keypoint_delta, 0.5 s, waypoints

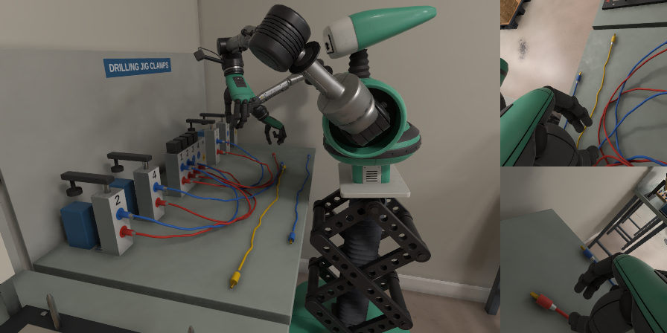R 113 373 1324, 1 100 9, 99 -2 11, 25, tips 15 27 124, 24 67 125, 6 67 125, -10 40 66, -21 39 59. L -56 185 871, -19 96 19, -51 -26 82, 25, tips 15 -27 124, 23 -67 125, 7 -66 125, -10 -40 66, -21 -39 59. Base. Camera 1310, 0 35 94, 100 0 0

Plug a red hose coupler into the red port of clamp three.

R501565521507499517499499510t500500500i500500500m500500500r500500500l500500499 L500500500502501496498499504t500500500i500499500m500499500r500500500l500500500 B500500500
